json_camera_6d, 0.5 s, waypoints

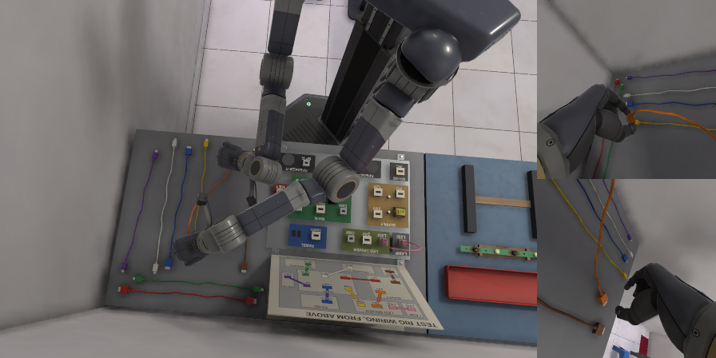R -110 -71 1182, 6 -23 97, -99 -14 3, 23, tips 15 21 124, 15 73 126, 6 43 74, -10 40 66, -21 39 60. L -219 177 1055, -8 10 99, 92 -38 11, 9, tips 15 -29 125, 16 -61 126, 7 -44 65, -10 -42 58, -22 -41 52. Base. Camera 1206, 1 -24 -97
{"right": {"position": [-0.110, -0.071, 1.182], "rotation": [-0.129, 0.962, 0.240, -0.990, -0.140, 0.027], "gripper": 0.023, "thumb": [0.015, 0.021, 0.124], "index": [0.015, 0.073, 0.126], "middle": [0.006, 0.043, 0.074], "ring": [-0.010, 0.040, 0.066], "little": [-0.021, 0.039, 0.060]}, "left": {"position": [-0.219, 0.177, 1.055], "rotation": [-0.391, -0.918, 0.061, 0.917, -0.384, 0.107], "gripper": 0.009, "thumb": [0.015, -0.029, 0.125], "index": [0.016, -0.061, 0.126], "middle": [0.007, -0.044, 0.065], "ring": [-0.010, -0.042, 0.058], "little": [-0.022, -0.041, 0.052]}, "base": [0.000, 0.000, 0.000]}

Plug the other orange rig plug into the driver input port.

{"right": {"position": [-0.105, -0.063, 1.213], "rotation": [-0.152, 0.958, 0.242, -0.986, -0.165, 0.034], "gripper": 0.023, "thumb": [0.015, 0.021, 0.124], "index": [0.015, 0.073, 0.126], "middle": [0.006, 0.043, 0.074], "ring": [-0.010, 0.040, 0.066], "little": [-0.021, 0.039, 0.059]}, "left": {"position": [-0.220, 0.174, 1.053], "rotation": [-0.410, -0.912, 0.026, 0.908, -0.406, 0.105], "gripper": 0.000, "thumb": [0.016, -0.035, 0.123], "index": [0.017, -0.054, 0.124], "middle": [0.007, -0.044, 0.065], "ring": [-0.011, -0.042, 0.058], "little": [-0.021, -0.041, 0.052]}, "base": [0.000, 0.000, 0.000]}
